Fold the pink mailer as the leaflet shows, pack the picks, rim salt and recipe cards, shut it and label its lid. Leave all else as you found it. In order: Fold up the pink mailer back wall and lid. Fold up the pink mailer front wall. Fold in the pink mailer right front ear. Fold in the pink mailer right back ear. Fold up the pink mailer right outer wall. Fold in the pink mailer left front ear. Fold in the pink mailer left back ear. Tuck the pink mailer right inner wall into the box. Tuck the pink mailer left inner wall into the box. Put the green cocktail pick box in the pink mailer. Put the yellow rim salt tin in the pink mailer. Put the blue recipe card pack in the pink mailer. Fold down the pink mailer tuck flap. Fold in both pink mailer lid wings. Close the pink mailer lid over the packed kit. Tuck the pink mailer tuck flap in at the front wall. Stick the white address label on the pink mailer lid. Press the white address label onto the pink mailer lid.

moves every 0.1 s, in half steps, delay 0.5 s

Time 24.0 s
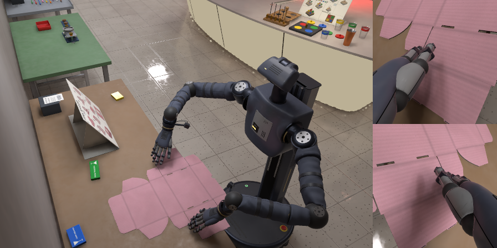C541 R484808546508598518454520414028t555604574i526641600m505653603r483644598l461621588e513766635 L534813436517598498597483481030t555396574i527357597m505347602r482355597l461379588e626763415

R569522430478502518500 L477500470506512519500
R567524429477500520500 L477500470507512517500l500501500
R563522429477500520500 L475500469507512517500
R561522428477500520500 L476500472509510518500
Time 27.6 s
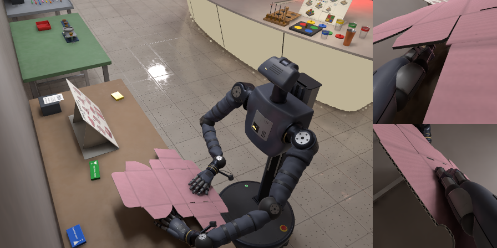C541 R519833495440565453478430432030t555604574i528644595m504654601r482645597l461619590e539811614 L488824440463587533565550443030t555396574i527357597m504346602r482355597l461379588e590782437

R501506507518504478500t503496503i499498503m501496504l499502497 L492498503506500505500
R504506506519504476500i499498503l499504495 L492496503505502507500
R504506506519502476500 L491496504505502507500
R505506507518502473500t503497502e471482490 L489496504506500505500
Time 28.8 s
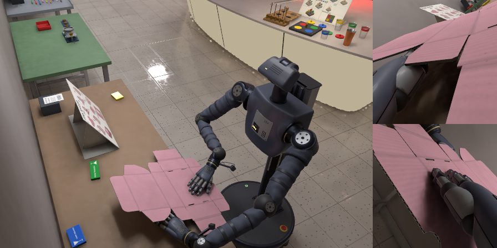C541 R524831498465587465459452422036t558601577i526645595m504657597r482647594l460622587e531806613 L485821442456580541558560445030t556397575i527357597m504346602r482355597l461379588e586782440

R489526499m501490512l499501498 L562438524476504477500t500498497
Ri500496504m501489513r499492509 L567452532480502478500t504499497
Rm501488514r499492510l499501497 L568470534482500482500t505500498
Ri500497502m501487515r498492510l499501496 L565484535485502486500t507501498
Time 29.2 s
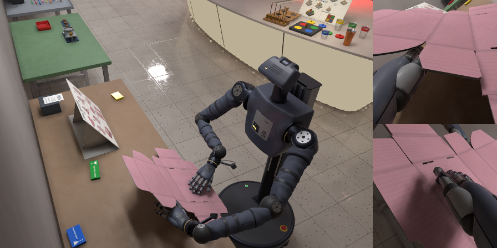C541 R525829498464586464460451423033t555604574i526644596m505659594r483650590l461623585e532806613 L492805443472591530560541431031t553397576i527356596m504346602r482355597l461382591e592773431

Ri500497502m501487515r498492509l499502497 L560498533488502489500t509502498
Ri500496503m501487513r499493508l500501498 L553506529489502490500t508502498e535486484
Rt499500501i499495504l501499501 L549514527491502491500t505502499
Ri499496504m500489510 L541518525493502492500
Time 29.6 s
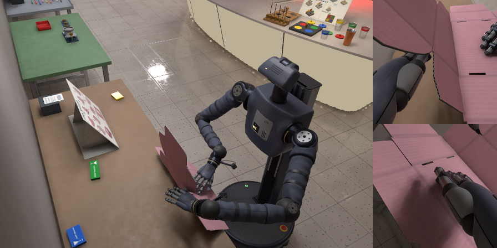C541 R525830498464586463460451423032t555604574i527643598m505658596r483649592l460623586e532806613 L505795448486598516564522426028t550394574i527356596m504346602r482355597l461379588e601766423

Rr501496504l500499502 L537522523493500492500t504502501
Ri499498503m500491508 L537522521492500494500t503502502
Rt500499502r501498502 L537524521492502494500t502502503
Ri499497503m500492507 L537524521492500494500t500501502
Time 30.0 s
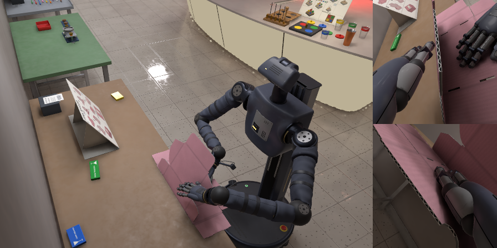C541 R524831498467588466459454422027t555604573i527642597m505651605r482641602l460624583e531806612 L519795455494600506565508424029t557395572i527356596m504346602r482355597l461379588e611762418

Ri499497504m500493506r501499501 L529520517494500495500t501502502
Rm500494506r501499500 L515512510t503502501
Rt500499501m500495505r501500500 Lt502502501
Ri500499502r501500499 L500504500i501501501
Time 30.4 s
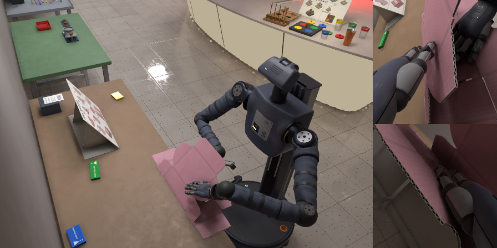C541 R524831498467588466458454421027t555604574i527642598m505650606r482640603l460623585e531805612 L528800460499600500565500424030t558396573i527356596m504346602r482355597l461379588e616763417

Rm500495505r501502497 Lt502501501
Rt500500501i500498502m499495505r501502497 Lt504502501
Ri499496504m499495505r501503497
Lt501501500
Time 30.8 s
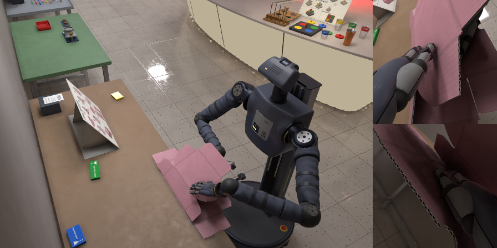C541 R524831498467588466458454422028t555604575i527643598m505651604r482641601l460623585e531806612 L532802462502600497565497424031t556396575i526356596m504346602r482355597l460379588e618763416

Rt500499501i500498502r500501499 Li501502502
Rt501499501 Lt501500500l500501500
Ri500497503m499495505 Lt500499500
Rr499500500
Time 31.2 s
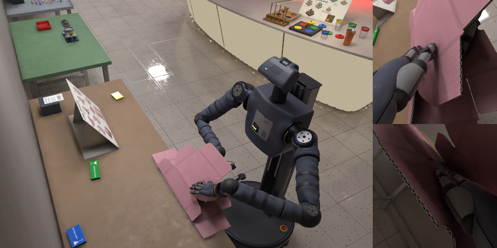C541 R524831498467588466458454422029t555604574i527644597m505653603r483644598l460623585e531806612 L532802462502600498565497424031t557397575i527356596m504346602r482355597l460379588e618763416

Ll499496495
hold
Rt501499502 Lt499500500i501502503
Ri500496504
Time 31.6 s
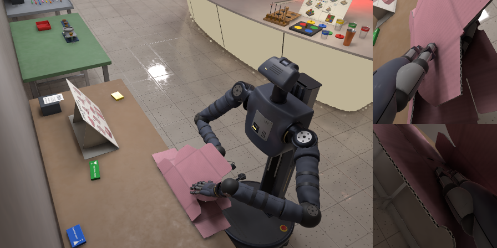C541 R524831498467588466458455421030t555604574i527644596m505653602r483645597l460623585e531806612 L532802462502600498565497424031t557397575i527356596m504346602r482355597l461381590e618763416

Rt501498502
Rt502498502i500496505 Lt499500500
Rt501498502i500496505 Li502502502
Lt501500500
Lt501500500
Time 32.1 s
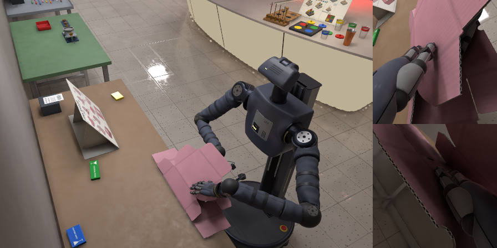C541 R524831498467588466458455421030t555604574i527644596m505653602r482645597l460623585e531806612 L532802462501600498565497424030t556396574i527356596m504346602r482355597l461380588e619763416

Rt500499502 Lt502500500i501503503
Lt500500501
Rm499496506
Rt501499501 Lt500500501i501503504
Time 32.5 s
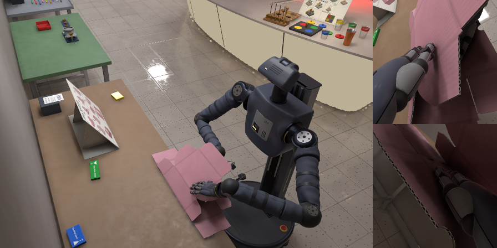C541 R524831498468588466458455421030t556604574i527644596m505653602r482645597l460623585e531806612 L532802462501600498565498424030t555396574i527356596m504346602r482355597l460379588e619763416

Lt501500500
Ri500495505m499494507
Rm499493507 L486498493500502500500i501503503
Rm499492508 L458486477506502505500i502502502
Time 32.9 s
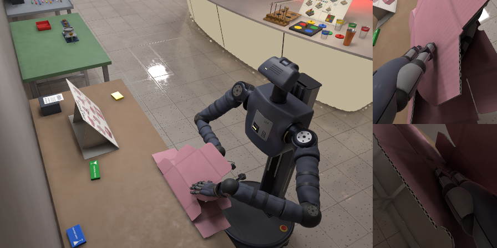C541 R524831498467588466458455421030t555604575i527644596m505653602r482645597l460623585e531806612 L532802462501600498565498424030t556396574i527356596m504346602r482355597l460379588e619763416

Ri501496505 L434474462511500510500t499500501i501502502
Rm498495504 L425468458512500511500i500499499e459496511
Rm498497503 L423472457514500512500i499499498e455498513
Rm498497502 L419482457517500515500t501501500i499498498e452508519
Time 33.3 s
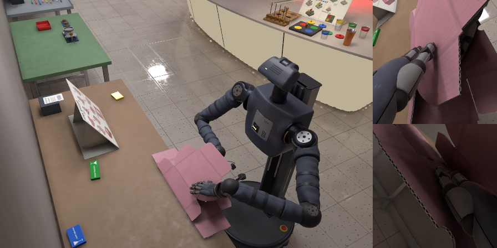C541 R525831498467588466458454422029t555604574i527643597m505652604r482645597l460623585e531806612 L532802462501600499565498424030t556396574i527357597m504346602r482355597l460379588e618763417

Ri500497503m498498502 L417502456519500516500e449518526
Ri500497503 L414524457521500520500t501500500e445528533
R496506504 L417546460523498521500
R497484510i500496504m499498502 L425562467524496523500t499499500
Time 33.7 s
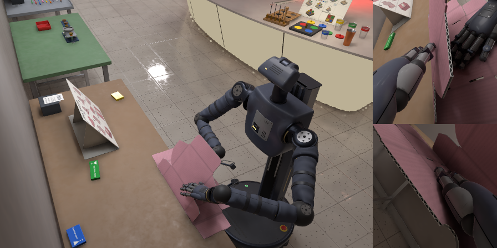C541 R524831498468588466458455421029t555604574i527643597m504652604r482645597l460623585e531805612 L517795454493599508564511424029t556396575i528358598m504346602r482355597l460379588e610763419

R495460515505498498500t501498502 L443568467524494523500
R487438525499490497500t500499501i500499501m501501499 L473562457520494519500
R479428537496482496500t500501499i500502498m501502498e457434554 L504540444512496513500
R467428548492474494500t499501499i500503497m501502498e455408580 L539508432501498503500t501501500l500501500
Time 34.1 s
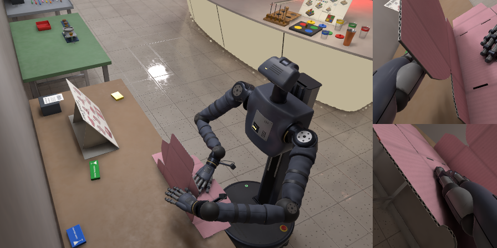C541 R524831498468589467458455421029t556604574i527644597m504652603r482645597l460623585e530805612 L498799445480595524562532428031t557397575i527356597m504346602r482355597l460379588e597769426

R459428553488468492500e462390597 L559482427492502494500
R456426556488466489500m500501499 L567474424488504492500t501500500
R461436550488472492500i500501499 L568474432490506493500l499496495
R477464528492486494500 L575476441491508491500t499499500
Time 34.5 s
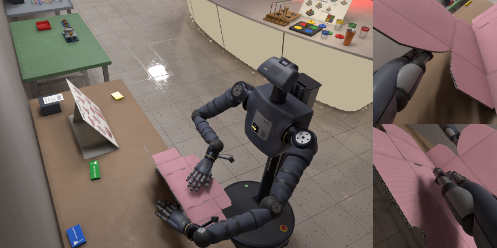C541 R522819503472589465462456419029t556603576i527641600m504652604r482645597l460623585e524797618 L491811436467587537558550436030t555396574i527356597m504346602r482355597l460379588e589775434

R492490507 L583480457489510490500e560482465
L589488480491510491500e577492463
L585494505493512492500t501501500e582500470
L571502536494514495500
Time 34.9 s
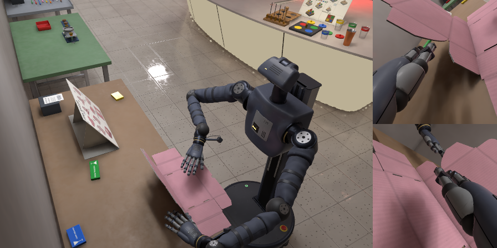C541 R514804514486587453479451416030t555604575i527643597m504653602r482645597l460623585e518774637 L505807421471590532559543432030t557397574i527356597m504346602r482355597l461382591e597770427

L560508559496514496500t499500500
L553512567497514496500t499500500
L543510557499512497500t499499500
L522504531
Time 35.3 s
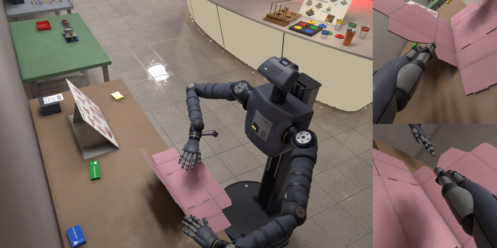C541 R513803515488587451479450416030t555604575i527644597m504653602r482645597l460623585e518771639 L524804416479594528555535424030t556396574i527356597m504346602r482355597l460380588e612768420

L507500508
hold
Lt501500500
hold
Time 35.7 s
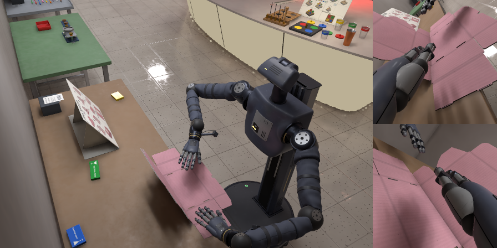C541 R513803515488587451479450416030t555604575i527644597m504653602r482645597l460623585e518771639 L535806428484595526549531418030t555396574i527356597m504346602r482355597l460379588e626771418

L500500500
L497500501
Lt498499500
hold
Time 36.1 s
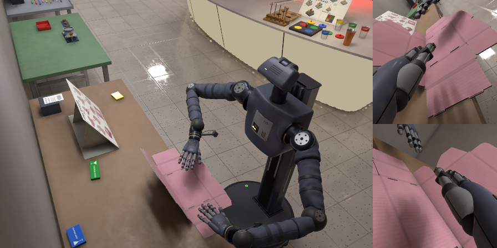C541 R513803515488587451479450416030t555604575i527644597m504653602r482645597l460623585e518772639 L536806429485595527548531418030t556396574i527356597m504346602r482355597l460379588e627771417

hold
Rt502500500 Lt501500500
Rt521485506i498497503m500498502r501500501
Rt530454522i496493507m500494504r502497503l502500499
Rt516420536i495491507m500483506r503493505l504501499 Lt499500500
Rt475399535i496491506m500483503r504488506l507502498
Rt434403513i498492504m500485501r503493503l507502498
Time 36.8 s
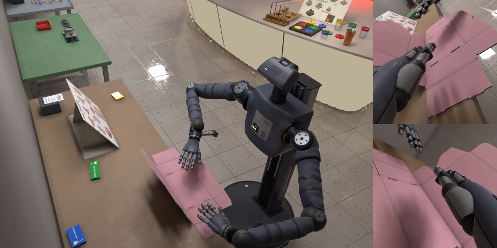C541 R513803515488587451479450416030t555604575i527644597m504653602r482645597l460623585e518772639 L536806430485595527548531418030t555396574i527356597m504346602r482355597l460379588e626771418

Rt442436497
Rt463468488r501497500 Lt498499500l500498497
Rt487488492 Lt501500500
Rt496496496l501500500 Lt501500500
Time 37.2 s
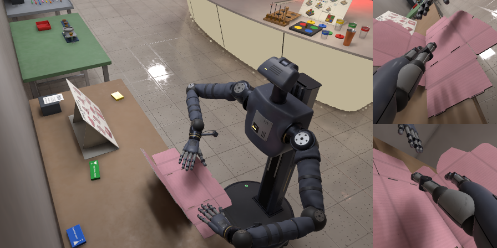C541 R513803515488587451479450416077t582547604i523636604m504641609r485639602l463624584e518772639 L536806430485595527548531418031t557397574i527356597m504346602r482355597l460379588e626771418

R504500500499498502500t498502501i500497503m500497503r500496504l502498503 L498500504t501500500
R527498500495496502500t499510508i500489510m500488510r500488510l503491510 L486510531496500503500
R551496501490494502500t499512509m500488510l503491510 L472520564494502504500t499500500e493510505
R564496501488492501500t500510507i500488509m500487509r500487509l502491509 L466524581495504506500e485514508
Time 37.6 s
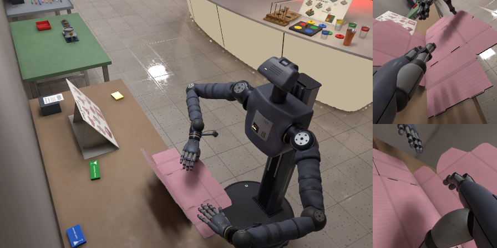C541 R513803515488587451479450416096t518466610i521629607m504630608r487632604l468625583e518772639 L536806430485595527548531418030t555396574i527356597m504346602r482355597l460379588e626771418

R567496500488492501500t500507504i500486509m500487508r500488508l501490508 L463524582495502506500e479516510
R567498500487492503500i500487508m500487507r500489507l500489508 L465526579496502504500
R567498500487492503500t500504502i500486506m500488504r500488505l500490507 L467526575496502504500
R563504500487494503500t500504502i500486503m500488501r500488502l500490506 L471528571
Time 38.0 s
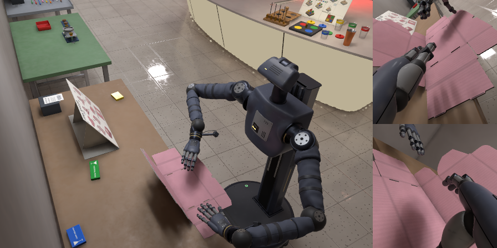C541 R517803515489585449481448417096t515469612i521623613m504624615r487624611l471620589e520774640 L534808434484595525548530417030t556396574i527356597m504346602r482355597l461379588e626772418

R555512501487498503500t500506504m500494500r500489501l500492505 L473528562498500504500
R535526502490504502500t500508504m500494500r500495500 L476530551
R514540503490512502500t500509504r500497500l500497502 L481532542
R499548502490516502500t500513503 L485532535500500500500
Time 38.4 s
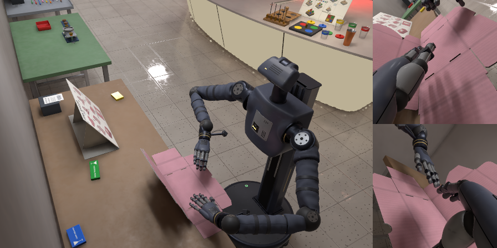C541 R531802515491580441487440421096t515479618i521608623m504607625r487609620l472607600e526781642 L526813451481596522545528415030t556396574i527356597m504346602r482355597l461379588e620776421

R493546501490516502500t500504501i500499500 L488530528
R483532494495512502500t500513503i500493501m500496500 L493528519
R471518486t500502500i500499500m500499500 L495528511
R463506481t500513501i500495500m500497500 L498526504
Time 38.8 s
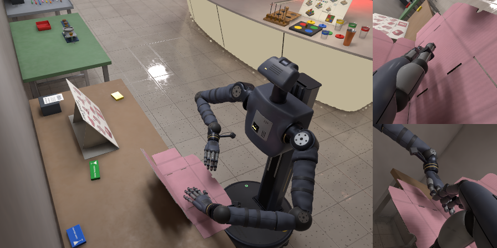C541 R541805515489575434488434426096t515486622i521596626m504598625r487598622l472598606e537792644 L520819464480596521544528415030t556396574i527356597m504346602r482355597l461379588e615781424

R463498481t500497498i500504499m500502500 L500526500e499504502
R472480488t500498499 L500520500
R482462495t499495499e459476493 Li500503503m501503503r500501501
R487452495503502499500 Lm502504504r501501502
